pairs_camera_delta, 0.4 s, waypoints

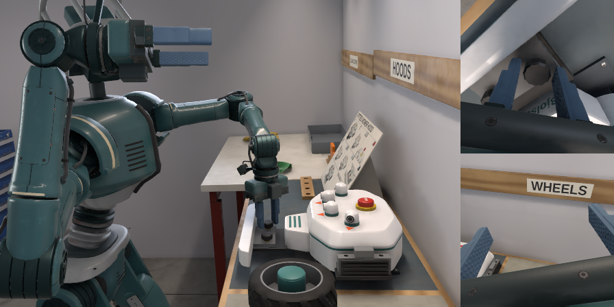R -41 -148 625, 100 -2 9, 9 -2 -100, 110. L 101 183 1192, 5 97 24, 85 -17 50, 37. Base. Camera 550, -7 -97 -24

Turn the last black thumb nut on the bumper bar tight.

R: position x=+0 y=+0 z=+0 | L: position x=+0 y=+0 z=+0 rotation rx=-2.8 ry=-48.1 rz=-12.0 | base forward=+0 left=+0 turn_left=+0.0
